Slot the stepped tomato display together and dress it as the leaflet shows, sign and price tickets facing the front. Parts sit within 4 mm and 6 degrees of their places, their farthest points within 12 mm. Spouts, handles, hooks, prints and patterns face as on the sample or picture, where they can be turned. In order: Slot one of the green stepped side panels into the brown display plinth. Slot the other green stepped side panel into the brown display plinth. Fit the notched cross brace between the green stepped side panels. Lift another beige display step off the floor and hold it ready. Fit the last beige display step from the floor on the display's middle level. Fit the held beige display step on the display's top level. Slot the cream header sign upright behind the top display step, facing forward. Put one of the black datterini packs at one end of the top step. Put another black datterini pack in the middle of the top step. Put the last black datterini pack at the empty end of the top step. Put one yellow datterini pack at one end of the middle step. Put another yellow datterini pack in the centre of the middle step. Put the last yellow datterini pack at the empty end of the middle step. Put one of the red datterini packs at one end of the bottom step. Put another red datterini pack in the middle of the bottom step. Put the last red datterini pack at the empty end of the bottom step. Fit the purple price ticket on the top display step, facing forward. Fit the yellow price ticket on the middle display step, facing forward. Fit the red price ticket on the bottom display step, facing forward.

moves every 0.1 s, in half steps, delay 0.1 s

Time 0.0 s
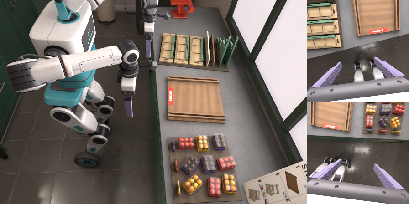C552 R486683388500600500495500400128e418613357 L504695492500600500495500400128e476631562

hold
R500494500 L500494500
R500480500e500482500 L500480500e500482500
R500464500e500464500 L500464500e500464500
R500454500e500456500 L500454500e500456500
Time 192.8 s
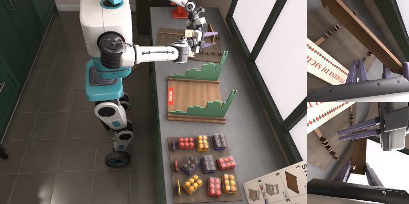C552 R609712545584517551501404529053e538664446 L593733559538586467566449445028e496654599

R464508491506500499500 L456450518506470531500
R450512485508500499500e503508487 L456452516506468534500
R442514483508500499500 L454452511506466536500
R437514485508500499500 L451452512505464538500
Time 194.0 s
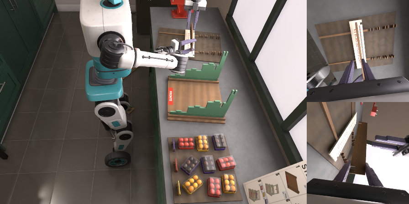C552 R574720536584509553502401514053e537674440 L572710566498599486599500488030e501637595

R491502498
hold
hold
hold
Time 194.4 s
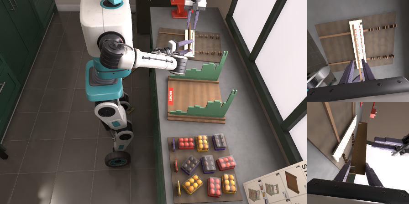C552 R572721535585509553501401514053e537675440 L572710566498599486599500488030e501637595

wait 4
R498496499
R497496500
hold
hold
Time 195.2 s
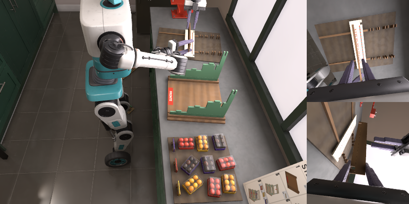C552 R572720535585509553501401514053e537675440 L572710566498599486599500488030e501637595

hold
L501506498
L501512498
L500524497
L501532496
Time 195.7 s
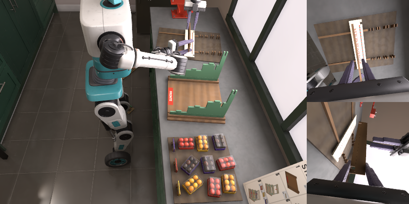C552 R572720535585509553501401514053e537675440 L572713565498599486599500488030e501638595

L499538494
L499540494
R500498500 L499538494
L498534496
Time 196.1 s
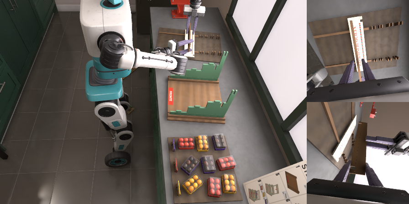C552 R572720535584509553502401514053e537675440 L572721564498599486599500488030e502642594

L500524497
L500516497
L501508498
hold
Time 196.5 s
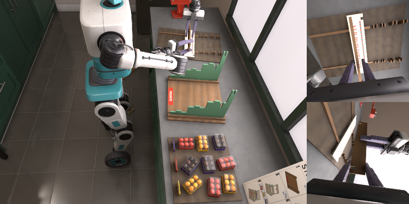C552 R572720535585509553501401514053e537675440 L572725564498599486599500488030e502644594

hold
L500498500500500500470
hold
hold
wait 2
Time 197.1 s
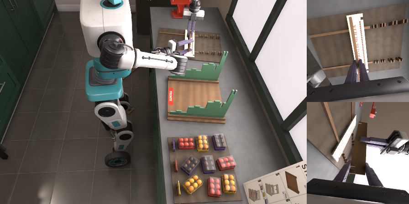C552 R572720535585508553501401514054e537675440 L572725564498599486599500488008e502644594

hold
hold
R498500499500500503500
hold
hold
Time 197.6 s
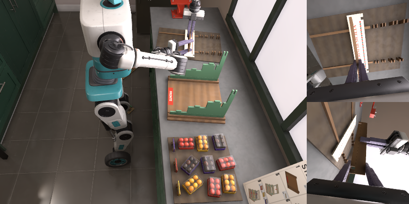C552 R572720535585508553501401514053e537675440 L572725564497599486599501488007e503644594

R500502500502500501523
hold
hold
hold
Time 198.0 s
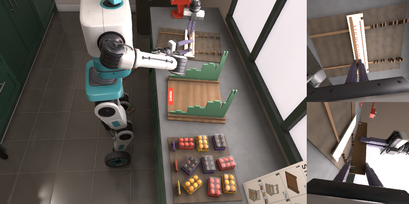C552 R572720535585508553501401514059e537675440 L572725564498599486599501488007e502644594

hold
hold
hold
hold
R493498496
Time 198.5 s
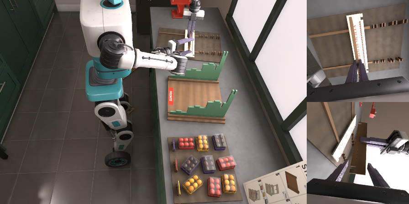C552 R572720535585509553502401513076e537675440 L572725564498599486599500488007e502644594

R485498490
R473498483
R464496475498498499500
R458490466494494498500e509488479
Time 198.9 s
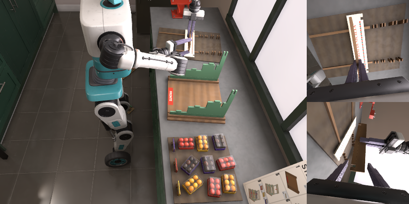C552 R566719532584509553501401514076e538675437 L572725564498599486599500488007e502644594

R458484457489488494500e515472469
R465478445480478489500e524458434
R473472436473466486500e524450390
R479466428464456483500e515432354
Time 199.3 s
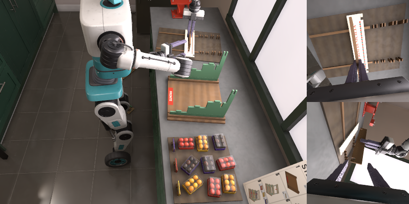C552 R558715520575512565491404527076e542667422 L572725564498599486599500488007e502644594

R483462421460450480500e495412330
R482462418457446477500e466406324
R482466418457446477500e438410327 Le500500500
R482470415457446477500e415418342
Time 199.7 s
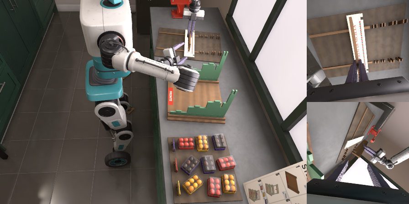C552 R555707502549526583462420547076e536647385 L572725564498599486599500488007e502643594

R480472414457446477500 Le503492497
R480472411457446480500
R481474409457446480500
R484476406455446479500e420484437
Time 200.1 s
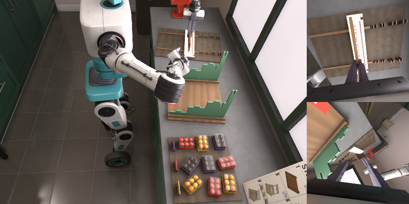C552 R550700483520548586431445547076e515633362 L572725564498599486599500488007e502642594

R487480403455446479500e440504456
R488482399454448480500e457518467
R489482397455448479500e474516481
R492484397454448477500
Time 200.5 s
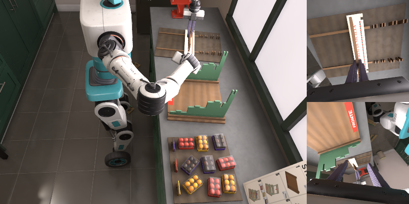C552 R547696461499573569408472528076e505635354 L572725564498599486599500488007e502642594

R492484397453448479500
R492484397454446480500 L500500500
R493484396455446479500
R497484394455448479500
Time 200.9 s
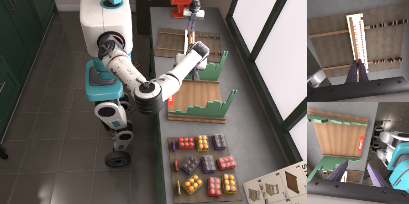C552 R545692439491592538400493494076e504632354 L572725564498599486599500488007e502642594

R497484397454448480500e496480502
R498484408458454481500e492480501
R500486422464460483500
R502490442475472490500
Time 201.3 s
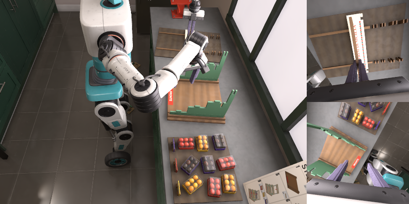C552 R544689419497600507408501461076e501629354 L572725564498599486599500488007e502642594

R501494464484484494500
R501498483491492498500
hold
R500500500
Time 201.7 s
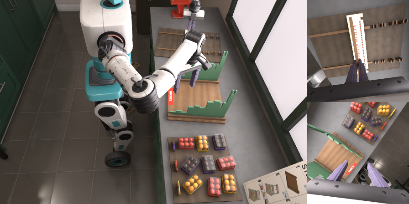C552 R544688414500600500411500454076e501629353 L572725564498599486599500488007e502642594

hold
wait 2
L500488500
L500476497500498500500
L499456492503492497500
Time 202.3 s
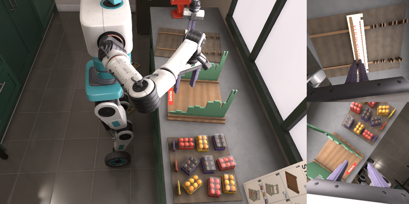C552 R544688414499600500411499454076e501629354 L572723564498599486599500488007e502641594

L501440483506484492500
L501428470510472488500
L500424459511460483500
L498426449514450480500
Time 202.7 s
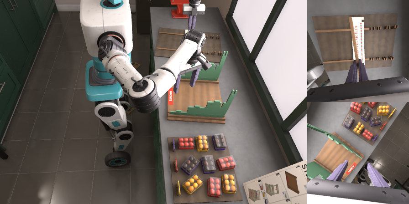C552 R544688414499600500411499454076e501629354 L572710559508599493600493505007e499632595

L498432446516446477500
L497444451515450479500
L496456461511458483500
L499470473506472489500
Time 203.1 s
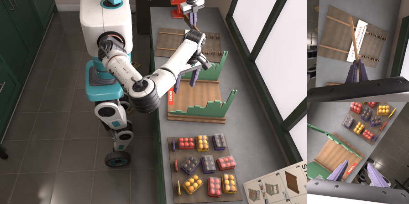C552 R544688414499600500411499454076e501629354 L571696547524597510588474539007e500621590

L499484486504484493500
L499494494501492496500
hold
hold
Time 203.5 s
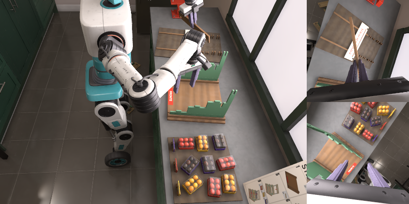C552 R544688414500600500411499454076e501629354 L571693545527595516582469548007e501619588

B500500499
B500500493
B500500481
L500498497 B500500467
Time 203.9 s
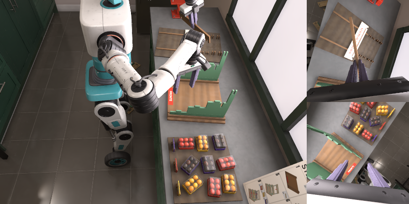C552 R542688412500600500410499456076e497629352 L573693542527595514583469546007e504619586

R500500497 L501498496 B500500455
R498500496 B500500445
B500500436
L499500497 B500500431
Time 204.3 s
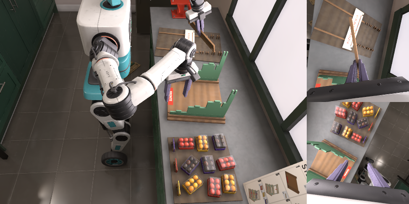C552 R530688396500600500404500472076e476629345 L582693519529595510590469531007e521619575

B500500428
B500500428
B500500430
B500500435
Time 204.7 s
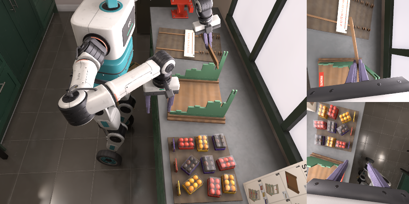C552 R510688379500600500400500494076e445629341 L587693487531595503594469511007e540619555

B500500443
B500500453
L502500502 B500500464
R502500502 B500500477
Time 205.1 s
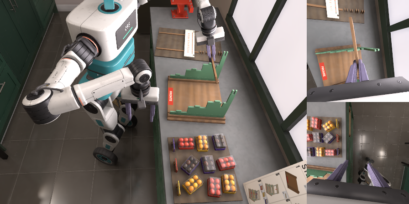C552 R494688370500600500400500509076e425629343 L587693466531595499595469496007e551619540

B500500490
L500500504
R502500500
hold
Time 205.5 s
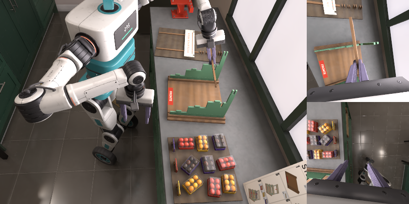C552 R492688370500600500401500511076e423629343 L587693464531595498595469495007e552619539

hold
hold
L505490492
L510478481
L520462464
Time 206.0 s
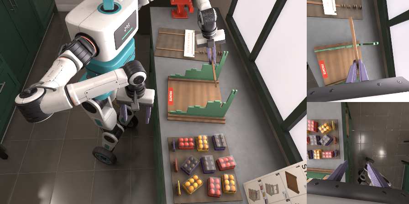C552 R492688370500600500401499511076e423629343 L587691463531595498595469495007e552619537

L527450451
L530452445
L530470447
L525512458
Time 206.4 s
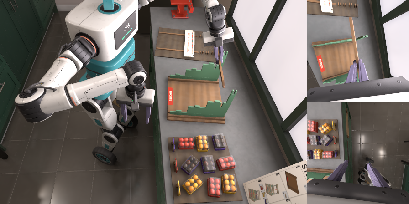C552 R492688370500600500401500511076e423629343 L593682452530595498595469495007e552617524

L519550470
L512570481
L507572489
L503554494
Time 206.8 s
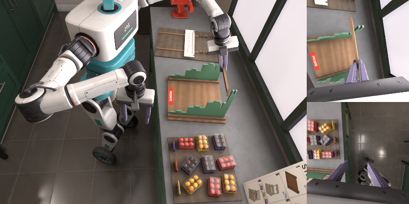C552 R492688370500600500401500511076e423629343 L597693446531595498595469495007e553623518

L500530498
L500512500
hold
hold
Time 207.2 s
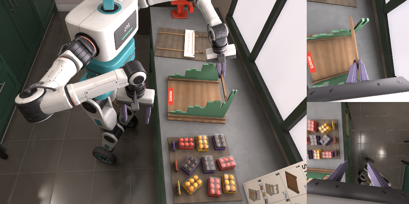C552 R492688370500600500401500511076e423629343 L597699445531595498595469495007e554625518

L500500500
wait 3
L500504500502500500500
L500508498
L498512498504500500500
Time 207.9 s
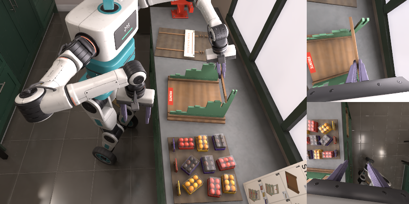C552 R492688370500600500401500511076e423629343 L597700445531595499595469495007e554626517

L498514498504500498500
L500516498
L500514500502500500500
L500510500
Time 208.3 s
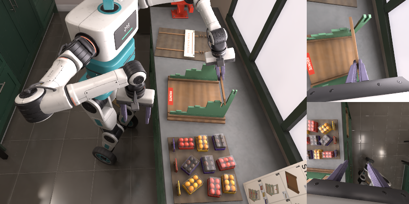C552 R492688370500600500401500511076e423629343 L597703445531595501595469494007e554627515

L498506500
L500506504
hold
L500504504502500500500
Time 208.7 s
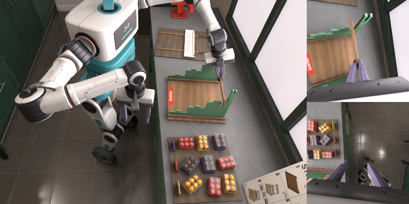C552 R492688370500600500401500511076e423629343 L597704445531595500595469494007e554628516

L500506504500500500500
L500508504498500502500
L500510504
L500516502500500500500
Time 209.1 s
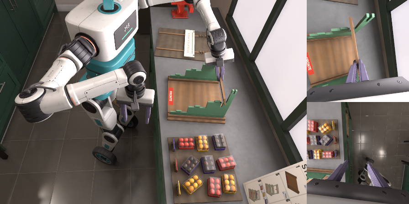C552 R492688370500600500401500511076e423629343 L597705446531595498595469495007e555628518

L500522500
L500520500
L500514500
L500510500
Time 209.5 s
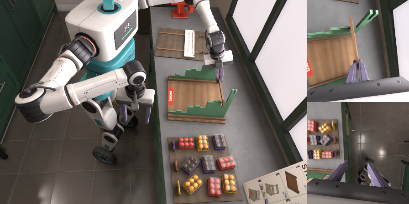C552 R492688370500600500401500511076e423629343 L597708446531595498595469495007e555630518

hold
hold
L502502500
hold
L500502500
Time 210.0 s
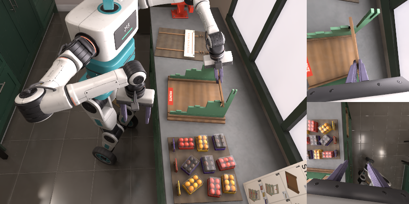C552 R492688370500600500401500511076e423629343 L597709446531595498595469495007e555630518

L498504500e498494496
L496504500500498500500
L496504500500496500500
L494504499500494502500
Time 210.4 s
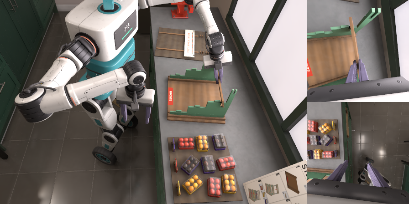C552 R492688370500600500401500511076e423629343 L597709446531595498595468496007e555629518

hold
L494504499502500504500
L494504501501506506500
L494504501501508510500
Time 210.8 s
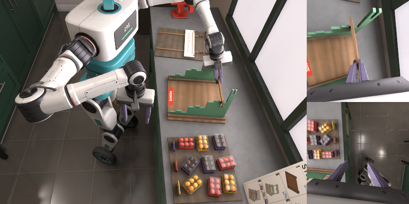C552 R492688370500600500401500511076e423629343 L597709446531595498595469495007e555629518

L494502499501508512500
L494504497502504518500
L494504497501502526500
L494504497501500528500
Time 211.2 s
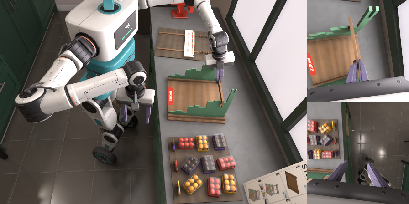C552 R492688370500600500401500511076e423629343 L597710446520598499598480494007e555632515

L494504497501500524500
L496506498500500516500
L498510498499500508500
L500512498498500504500
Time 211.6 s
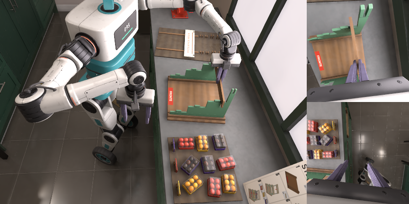C552 R492688370500600500401500511076e423629343 L597710446506600500600494495007e555636510

L502510498
hold
hold
L502516498
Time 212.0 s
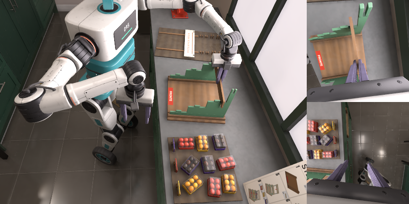C552 R492688370500600500401500511076e423629343 L597710446505600500600495495007e555636510

L500522498
L500530498498500502500
L500536498
L500532500
